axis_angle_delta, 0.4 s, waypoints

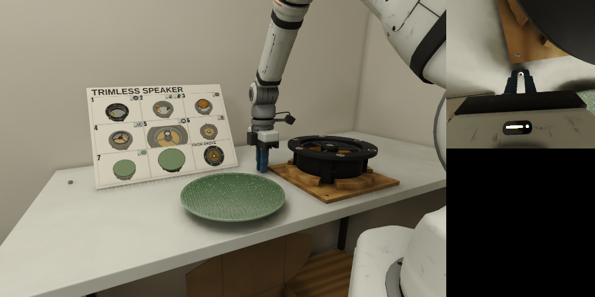R 443 -415 16, 0 1 -100, -77 64 1, 14. Camera 174 239 276, 51 -82 -27, -85 -52 -2

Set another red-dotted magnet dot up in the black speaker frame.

position: -0.1 0.0 0.9; rotation: 0.27 0.26 0.93 0.5; gripper: 0.0
